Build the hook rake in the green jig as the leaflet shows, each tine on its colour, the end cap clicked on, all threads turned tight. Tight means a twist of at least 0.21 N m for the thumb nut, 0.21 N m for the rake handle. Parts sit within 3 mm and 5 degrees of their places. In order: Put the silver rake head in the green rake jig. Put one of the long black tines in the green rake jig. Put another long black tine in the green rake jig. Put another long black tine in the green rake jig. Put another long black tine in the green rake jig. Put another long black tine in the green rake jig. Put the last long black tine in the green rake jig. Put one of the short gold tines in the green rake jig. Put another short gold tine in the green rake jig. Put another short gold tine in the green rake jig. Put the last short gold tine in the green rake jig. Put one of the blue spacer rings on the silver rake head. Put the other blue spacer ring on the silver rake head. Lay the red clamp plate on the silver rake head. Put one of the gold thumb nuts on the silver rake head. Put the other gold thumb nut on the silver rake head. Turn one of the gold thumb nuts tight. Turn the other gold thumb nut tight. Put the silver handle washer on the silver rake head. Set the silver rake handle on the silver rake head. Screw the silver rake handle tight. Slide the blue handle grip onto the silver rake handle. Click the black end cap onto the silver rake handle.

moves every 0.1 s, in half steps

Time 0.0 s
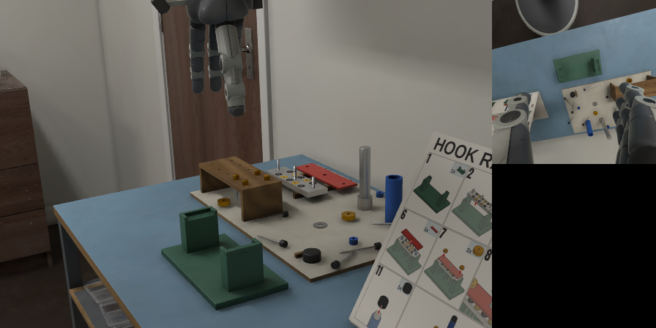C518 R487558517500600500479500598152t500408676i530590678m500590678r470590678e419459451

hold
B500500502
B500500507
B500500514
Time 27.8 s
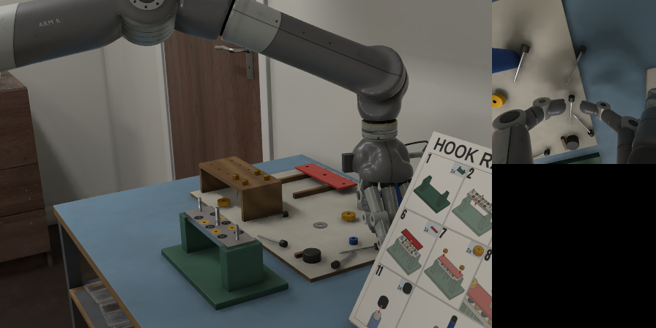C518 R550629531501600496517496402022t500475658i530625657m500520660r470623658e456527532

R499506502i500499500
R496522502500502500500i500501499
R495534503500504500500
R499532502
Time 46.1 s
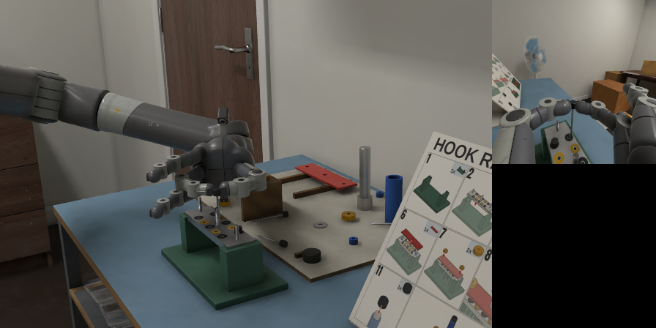C518 R482598509495499400400499505005t500483657i530595676m500512660r470595676e390572592

R507512498e508502496
R499510494e501504498
R499508494
R501508496
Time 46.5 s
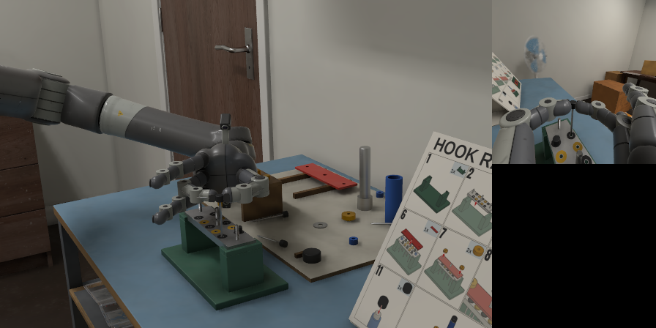C518 R482600508495499400400499505005t500483657i530595676m500512660r470595676e391573591

R500506497
hold
hold
R499508502506498499500
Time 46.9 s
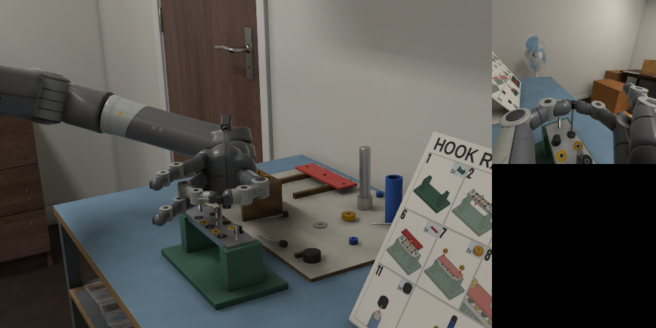C518 R482601508495501400400499505005t500483657i530595676m500512660r470595676e392573591

R499514502514498499500e492494504
R499512502520500498500e489496504
R499508502524500499500e489498504
R500506503527498499500e488494505
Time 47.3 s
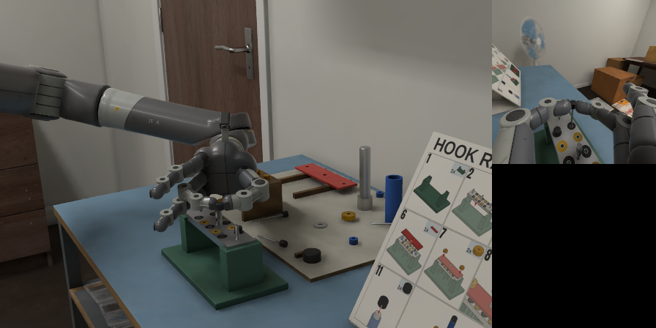C518 R482603508495517402400499505005t500483658i530595676m500512660r470595676e390571592

R500506500527498499500e491490505
R500506500527500499500m500495498r500499500e496486505
R502506501527500499500t500503498i500502499m500497499r500502499
R502506501527500499500t500502499i500507497m500498500r500507497
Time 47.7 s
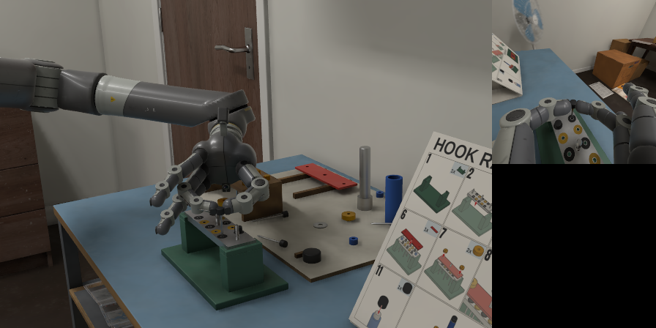C518 R482605509496537407400499504006t500483657i530596675m500512660r470595676e389567593

R500506500527500499500t500503499i500510495m500497499r500510495
R500506497527500499500t500502499i500510495m500498499r500510495
R500506497527500499500t500503499i500507496m500497499r500507496
R498506499527500499500i500505497r500505497
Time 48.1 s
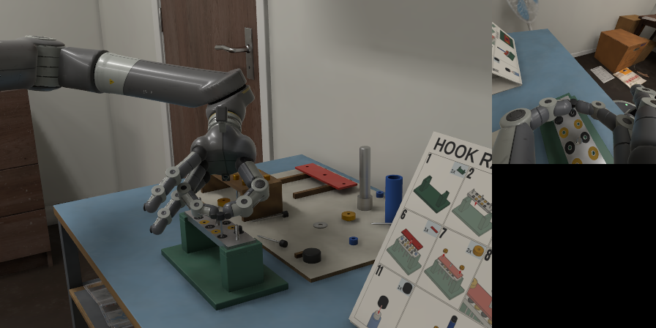C518 R482607508496555417400499505005t500484658i530606670m500512661r470606670e391557595

R500506500527500499500r500503498
R500508500527500499500t500502499i500502499
R500510497527500499500m500496498
R500516497521500499500
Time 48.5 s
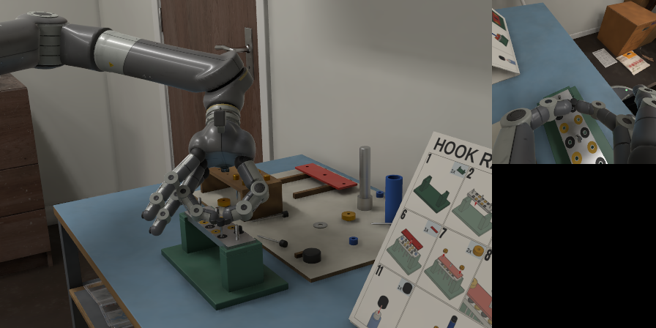C518 R482610508496570429400499505005t500484658i530609669m500513661r470608669e394545595

R500520500514500499500
R500516500r500501500
hold
hold
hold
